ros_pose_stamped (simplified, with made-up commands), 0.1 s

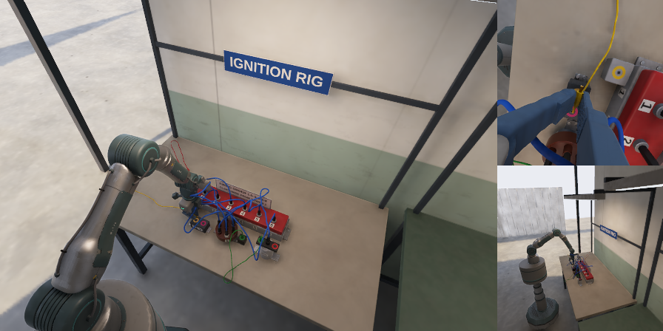R 575 -144 83, 0 0 -100, 94 -34 1, 9. Base. Camera -141 -449 1179, 70 5 -71, 9 -100 2
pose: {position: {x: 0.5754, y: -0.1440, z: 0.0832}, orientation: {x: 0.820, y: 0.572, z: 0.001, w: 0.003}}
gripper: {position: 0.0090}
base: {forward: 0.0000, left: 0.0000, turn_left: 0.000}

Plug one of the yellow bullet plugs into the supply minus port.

pose: {position: {x: 0.5660, y: -0.1066, z: 0.1037}, orientation: {x: 0.820, y: 0.572, z: 0.000, w: 0.001}}
gripper: {position: 0.0000}
base: {forward: 0.0000, left: 0.0002, turn_left: 0.000}
